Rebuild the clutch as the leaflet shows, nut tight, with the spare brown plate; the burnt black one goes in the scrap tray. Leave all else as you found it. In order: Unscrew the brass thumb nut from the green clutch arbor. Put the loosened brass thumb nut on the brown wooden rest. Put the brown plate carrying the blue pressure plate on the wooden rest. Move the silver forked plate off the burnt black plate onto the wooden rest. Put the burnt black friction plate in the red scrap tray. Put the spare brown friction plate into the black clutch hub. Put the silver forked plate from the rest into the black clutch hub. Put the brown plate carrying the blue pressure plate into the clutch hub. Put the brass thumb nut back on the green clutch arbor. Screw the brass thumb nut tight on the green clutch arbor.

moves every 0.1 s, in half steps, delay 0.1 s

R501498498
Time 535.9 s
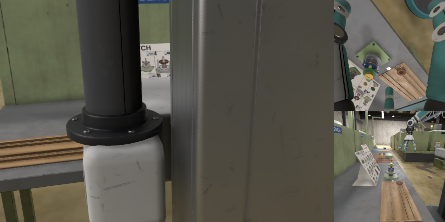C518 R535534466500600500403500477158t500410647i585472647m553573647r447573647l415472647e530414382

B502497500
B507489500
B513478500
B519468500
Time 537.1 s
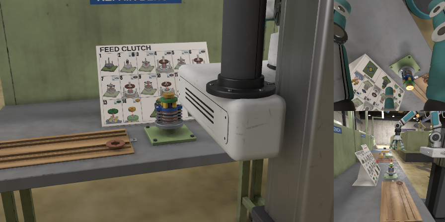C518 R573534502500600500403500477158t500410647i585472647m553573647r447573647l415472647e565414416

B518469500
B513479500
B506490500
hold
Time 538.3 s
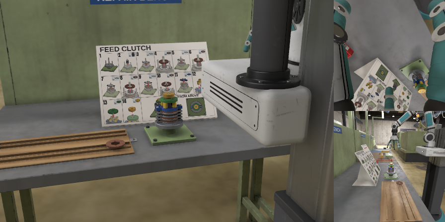C518 R583534511500600500403500477158t500410647i585472647m553573647r447573647l415472647e577414427

R457506495500556500500t500507500i493502500m495494500r505494500l507502500
R450508495500568500500t500509500i491503500m494492500r506492500l509503500
R444508495500576500500t500510500i491503500m494492500r506492500l509503500
R440506493502582501500t500508500i491503500m494492500r506492500l509503500
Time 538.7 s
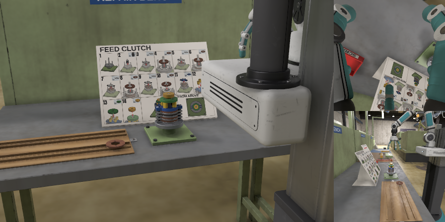C518 R574535511501600500401501517148t500418647i578474647m548566647r452566647l422474647e576414428

R438506492502584501500t500506500i490503500m494492500r506492500l510503500
R439506495499584502500t500505500i490504500m494491500r506491500l510504500
R439508495499584502500t500506500i490504500m494491500r506491500l510504500
R439508495500584500500t500507500i490504500m494491500r506491500l510504500
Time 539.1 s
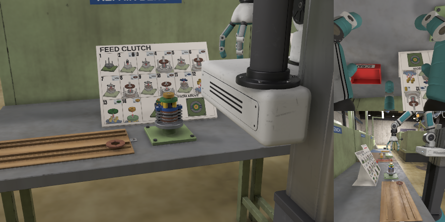C518 R559537510501600500436501577121t500428647i564479647m539555647r460555647l436479647e573414429

R440508493502584501500t500508500i489503500m494491500r507491500l511503500
R440508493501584503500t500508500i489503500m493491500r507491500l511503500
R440508493501584503500t500508500i489503500m493491500r507491500l511503500
R439508495499584502500t500508500i489504500m493491500r507491500l511504500
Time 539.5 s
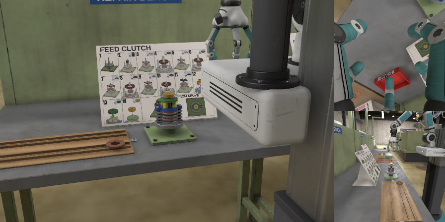C518 R545539509501600500494500600097t500438647i551483647m532544647r468544647l449483647e570415431

R439506495499584502500t500508500i489504500m493490500r507491500l511504500
R440506493502584501500t500509500i489504500m493490500r507490500l511504500
R440506493502584501500t500510500i489503500m494491500r506491500l511503500
R440506493501584503500t500511500i494502500m497495500r503495500l506502500
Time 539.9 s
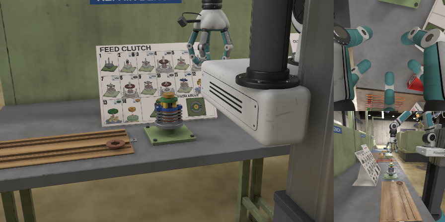C518 R533541508501600500548500588075t500448647i540487647m524534647r476534647l460487647e565416434

R442508494499584502500t500511499i496501499m498497499r502497499l504501499
R442508494499584502500t500511499
R444510495500584500500t500506500m499499500
R446510495502584501500t500504500r501499500
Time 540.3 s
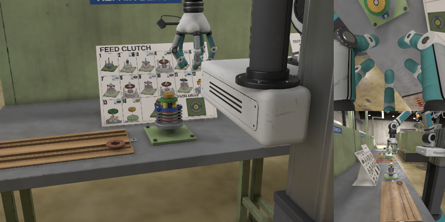C518 R517543507501600499594500535055t500463646i533489646m521528646r479528646l467489646e560418437

R451516493502584501500t500504498i491503497m494493497r505493497l509503497
R455518495501584503500t500501500i500500501m500499500r500500501l500500501
R463522496499580502500i502500501r499501501l498500501
R469524496500574500500m502503501
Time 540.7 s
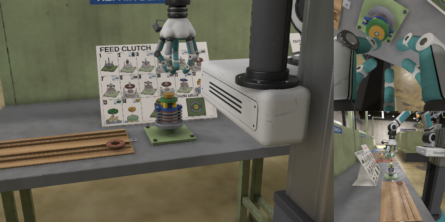C518 R506547506500600500596500473049t500466646i530490646m518525646r481526646l470490646e554421441

R480526496502562501500
R488524497502550501500
R499514497499530502500
hold
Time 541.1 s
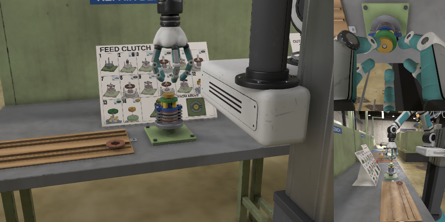C518 R502552505501600500578499437052t500465647i533490647m520527646r480527647l467490647e550424444

hold
hold
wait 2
R503496499
hold
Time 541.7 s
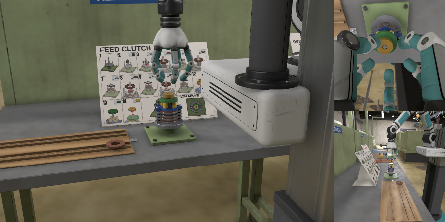C518 R502553505500600500575500434052t500465647i533490647m520527646r480527647l467490647e549424444

R503496497
hold
hold
hold
R498514495
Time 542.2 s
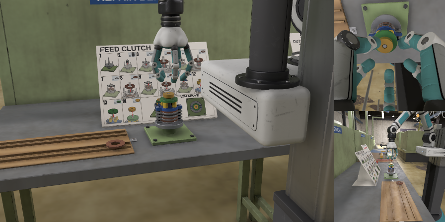C518 R502553505500600500575500434052t500465647i533490647m520527646r480527647l467490647e550423444

R494532493500498500500
R494542493
R497544492500498500500
R499538493
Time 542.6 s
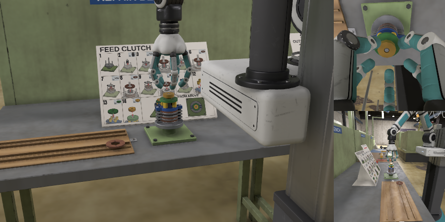C518 R501559504500600499576500434052t500465647i533490647m520527646r480527647l467490647e547426447

R501528496502498501500
R503516499
hold
hold
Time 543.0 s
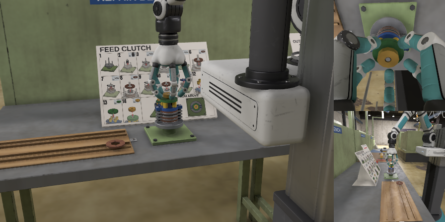C518 R500566504500600500576500435052t500465647i533490647m520527646r480527647l467490647e544428449

hold
R503498499500498500500t500503500i497501500m498498500r502497500l503501500
R503498499500494500500t500507500i493502500m496495500r504494500l507502500
R501498498500484500500t500510500i490503500m495492500r506492500l510503500
R501498498500468500500t500511500i489503500m494491500r507491500l511503500
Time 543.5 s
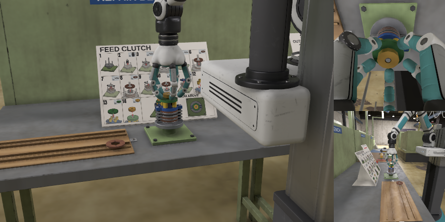C518 R500566504500600500578500437046t500469647i530491647m518526646r482525647l470491647e544428450

R503498499500438500500t500505500i495501500m497496500r503496500l505501500
R503498499500412500500t500501500i495501500m497496500r501500500l500500499
R504498500500400500500t500506498i492502497m496494497r506493496l508505496
R504498500500396500500t500518491i478507487m488481487r516480486l524510486
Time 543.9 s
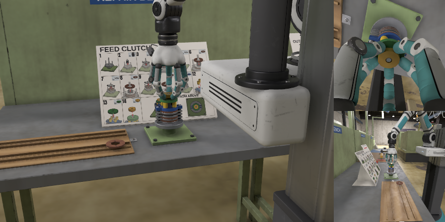C518 R500566504500600500597500476033t500475647i522493647m514520647r485520648l476491648e544428450

R503498499499396502500t500527484i467509476m481473477r522470475l535514476
R503496499499396502500t500529481i464510473m480471475r523469472l537515472
R504496500500396500500t500529481i464509472m480471474r522468471l537515471
R504496500500396500500
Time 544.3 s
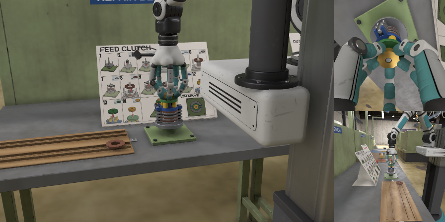C518 R500566504500600500586500551028t500477647i521495646m512517645r488518646l478491646e544429450

R504496500500396500500t500529481i463508472
R504496500500396500500
R504494500500396500500
R504496500500396500500
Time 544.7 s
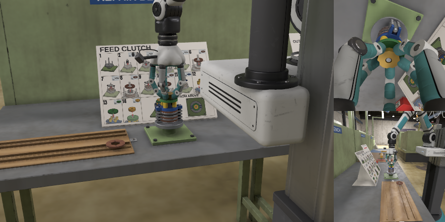C518 R500566504500600500534500594028t500477647i521495646m512517645r488518646l479491646e544429450

R506496500502396501500i463507471r520467472l536516472
R506494500502396501500
R506496500500396500500
R506496502500396500500
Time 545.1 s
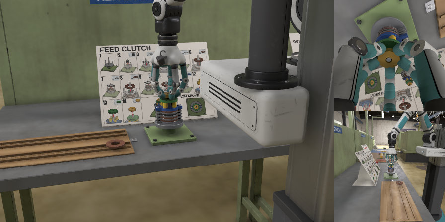C518 R500566504500600500449500586028t500477646i521495646m513517646r488519646l479492646e544428449

R506494502500396500500
R506494502500396500500
R506496502500396500500t500529481i462506471r518466472
R506496502502396501500
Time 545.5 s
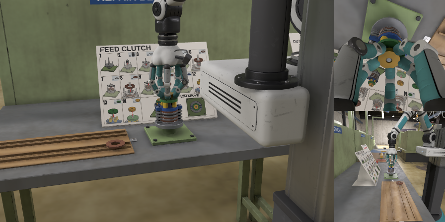C518 R500566504500600499403500525028t500478646i521495646m513517646r489519646l479492646e544429450

R506494502502396501500
R506494502500396500500
R505496504500396500500
R503496503502396501500
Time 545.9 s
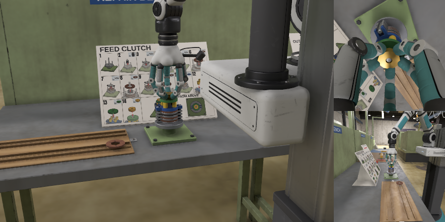C518 R500566503500600499414500449028t500478646i521495646m513517646r488519646l479493646e544428450

R503494503502396501500
R503494503500396500500
R503496503500396500500
R503494503502396501500
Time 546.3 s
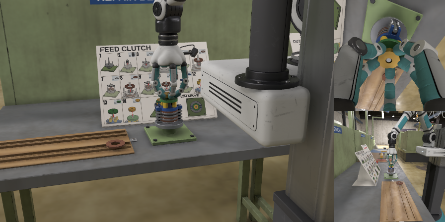C518 R500566504500600499465500406028t500478646i521495646m512517646r488519646l478492646e544428450

R504494501502398501500
R504496501500424500500
R502496501500464500500
Ri463504471m481471475r518465471l536516471
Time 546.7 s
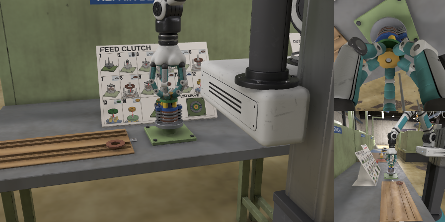C518 R500566504500600499543499410028t500478646i520495646m512517645r487519646l478492646e544428450

hold
Rt500528482i464506473m482473477r519467473l535515474
Rt500514493i481503490m490486491r509482490l518508490
R502496501502504501500t500499500i499500500m499500500r500499500l501500500
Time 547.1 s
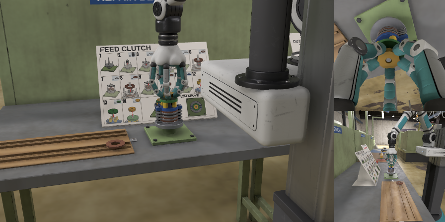C518 R500566504500600499547499412028t500478646i520495646m512517646r487519646l478492646e544428450

R502496501502508501500i501500500m500501500r499500500l499500500
R502496501500510500500
R502498501500518500500t500500499i500500499m500500499r500499499
R502498501500528500500t500499499i501499499m500500499r500500499l500499499
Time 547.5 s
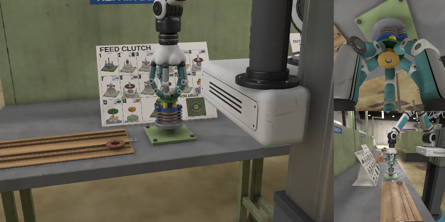C518 R500565504500600500543500410033t500476647i522495647m513519646r486521648l475492647e544428449

R503498499500552500500t500495500i505498500m503503500r497503499l496498500
R503498499500580500500t500493500i507497500m505506500r495504499l494498499
R503498499500598500500t500495500m505506500r495503499
R501498498500602500500t500498500i503498500m502503500r498501500l498500500
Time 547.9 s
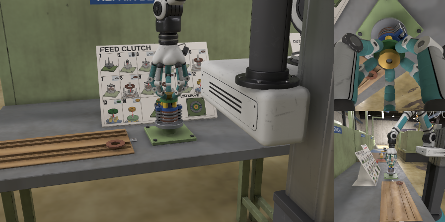C518 R500565504500600500505500400041t500471646i526493646m516522646r484524647l472491647e544428450

R501498496501602498500
R503498497501602498500
R503498499500604500500
R503498499500604500500
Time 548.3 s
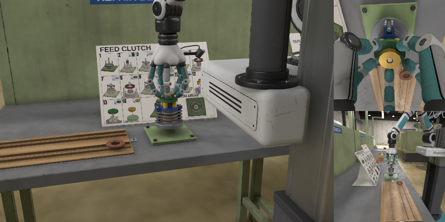C518 R500565504500600500427500432046t500469646i529491646m518525646r482525646l470490647e544428449

R503498499500602500500
R503498499502602501500
R503496499500602500500
R501496498500602500500
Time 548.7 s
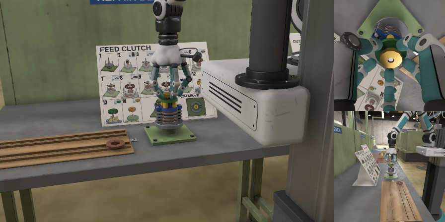C518 R500565504500600500400500503046t500469646i529491646m518525646r482525646l470490647e544428449

R503498499500602500500
R503500499500602500500
R503498499500604500500
R503498499500604500500
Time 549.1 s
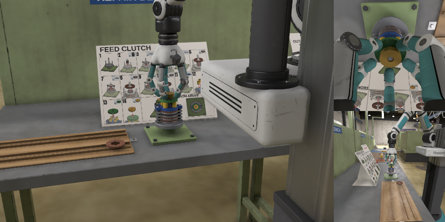C518 R500565504500600500430501572046t500469646i529491646m518525646r482525646l470490647e544428450

R503498499502602501500
R503498499502602501500
R501498496500602500500
R503498497500602500500
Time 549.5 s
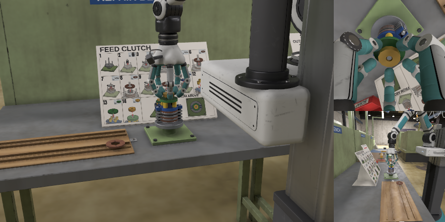C518 R500565504500600500501500600046t500469646i529491646m518525646r482525646l470490647e544428449

R503498499500602500500
R503498499500604500500
R503498499500604500500
R503498499502602501500
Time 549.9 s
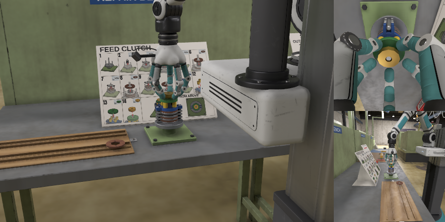C518 R500565504501600500571500570046t500469646i529491646m518525646r482525646l470490647e544428450

R503498499502602501500
R501496498500602500500
R501496498500602500500
R503498499500602500500
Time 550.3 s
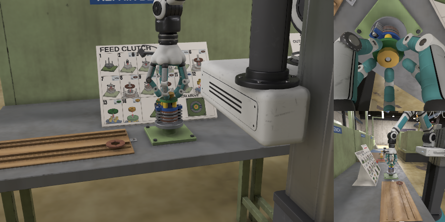C518 R500565504500600500600500501046t500469646i529491646m518525646r482525646l470490647e544428449

R503498499502602501500
R503498499502590501500
R503498497500552500500
hold
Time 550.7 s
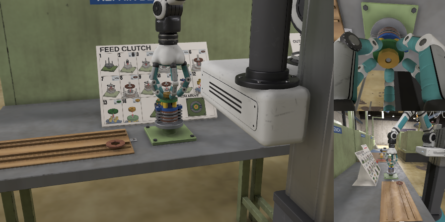C518 R500565504500600500578500437046t500469646i529491646m518525646r482525646l470490647e544428449

hold
R501498498500498500500l501500500
R501498498500494500500t500503500i497501500m498498500r502497500l504501500
R503498499500484500500t500507500i494502500m496495500r504494500l507502500
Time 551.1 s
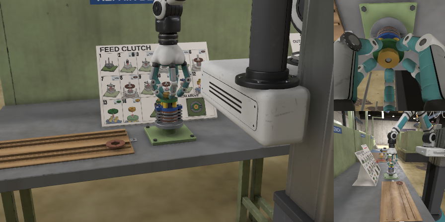C518 R500565504500600500577500436046t500469646i529491646m518525646r482525646l471490647e544428449

R503498499500468500500t500510500i491503500m495492500r506492500l510503500
R503498499500438500500t500504500i496501500m495492500r503496500l505502500
R503498499500410500500t500499500i496501500m498497500r501500500l500500499
R504498500499398502500t500505498i494501498m497496498r505494497l508504496
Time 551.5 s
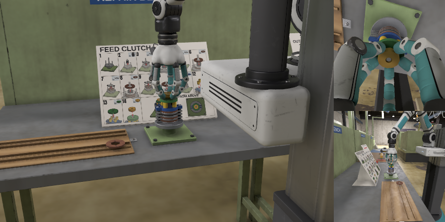C518 R500565504501600500594499467032t500476647i523493647m514519647r485520647l476491648e544428449

R503498499499396502500t500517492i479506489m488484489r514481488l523509487
R503498499500396500500t500527484i468510477m481474478r521471476l536514475
R503498499500396500500t500529481i464511471m479470473r522468471l539515470
R504496500500396500500
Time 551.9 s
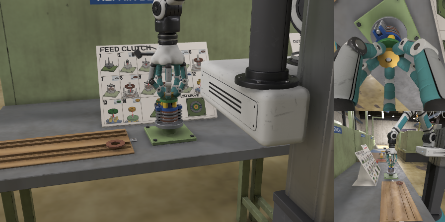C518 R500565504500600500590500543028t500478646i521493646m512518645r487518646l478491646e544428449

R504496500500396500500i465512473
R504496500499396502500m480471474r521468472l537516471
R506496500499398502500
R506496500502398501500
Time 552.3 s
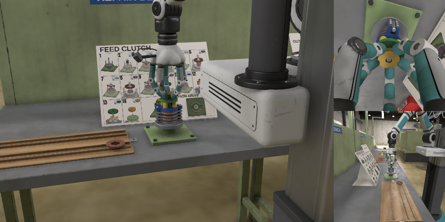C518 R500565504500600499534501594028t500478646i520493646m512518645r487518646l479491646e544428449

R506496500502396501500
R506496500500396500500
R506496502500396500500t500527482i465512472m480470473r520468472
R506496502500396500500
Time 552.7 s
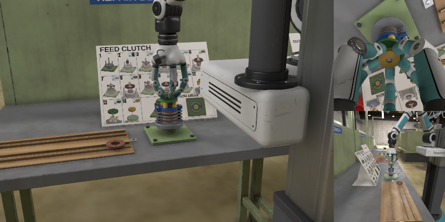C518 R500565504500600500458500591028t500478646i521493646m512518645r488519646l479491646e544428449

R506496502500396500500
R506496502500396500500
R506496502500396500500i465513472r519467472l536516472
R506496502500396500500
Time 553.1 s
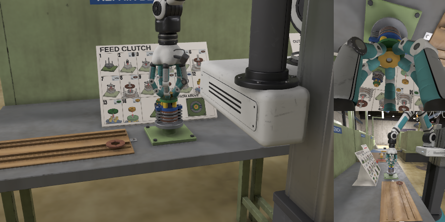C518 R500565504500600499406500535028t500478645i521493646m513518646r488519646l479492646e544428449

R504496501502396501500
R503496503502396501500
R503496503500396500500t500526483m480469472r518466472l536515472
R503496503500396500500
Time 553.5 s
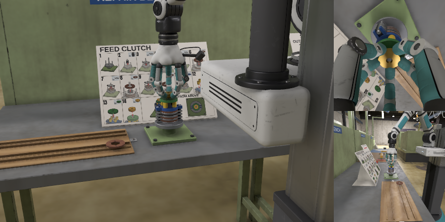C518 R500565504500600500406500467028t500479645i521493646m513518646r488519646l479492646e544428449

R504496501500396500500
R504496501502396501500
R504496501502396501500
R504496501502396501500
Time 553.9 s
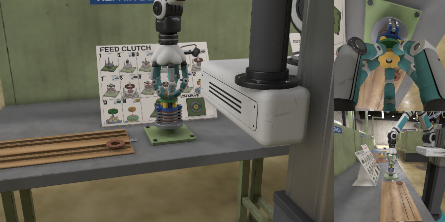C518 R500565504500600500465499406028t500479645i520494646m512518645r487519646l479492646e544428449

R502496501500396500500m482468472
R502496501501398498500
R502496501502424501500
R502496501502464501500m482468473r519466472l536517472
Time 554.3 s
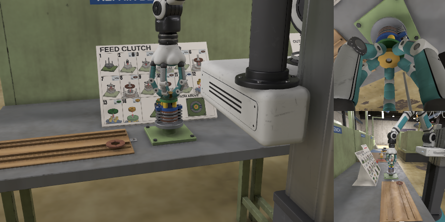C518 R500565504500600499532499405028t500478645i520494645m512518645r487518646l479491646e544428449

Rt500524486i469512477m484471477r516468476l533516476
Rt500525484i467512474m483469474r518467473l534517473
Rm481470474r519467473l535515473
R502496501500502500500t500513494i482507490m491483490r509482490l519509490
R502496501500504500500t500499500i500500501m500499500r500499500l501500500
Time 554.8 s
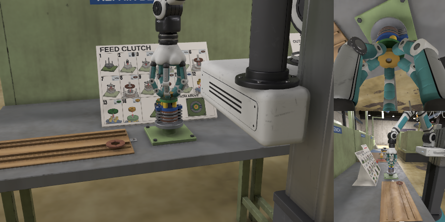C518 R500565504500600500547500412028t500478645i520494646m512518645r487518646l479491647e544428449

R502496501500508500500i501500500m501500500r499500500l499500500
R503498499502510501500m500500499r500500499
R503498499502518501500t500500499i500500499m500500499
R503498499500528500500t500499499i501500499m500500499r499500499l500500499
